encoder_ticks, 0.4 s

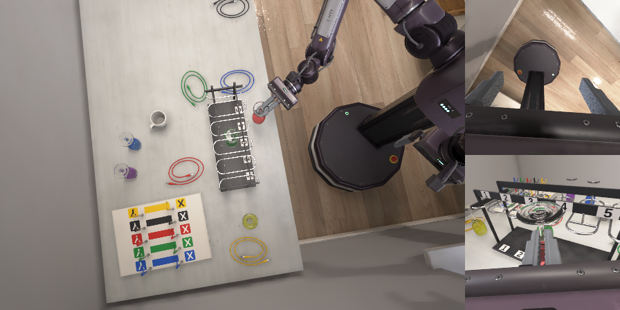R joints 15 97 -74 120 50 -21 -106, 487 -426 177, 98 -7 -21, -7 -100 0, 6. L joints 169 2 -125 96 -45 75 -170, 375 -30 475, 0 0 -100, 0 -100 0, 110. Torso joints 742. Base. Camera 778 -264 1220, -11 -11 -99, -73 68 0
2224,3153,1210,3415,2621,1811,845,6,3971,2072,623,3137,1538,2906,117,110,742,0,0,2048

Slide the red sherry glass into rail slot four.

2211,3028,1202,3351,2695,1710,774,0,3971,2073,624,3138,1538,2907,118,110,742,0,0,2048
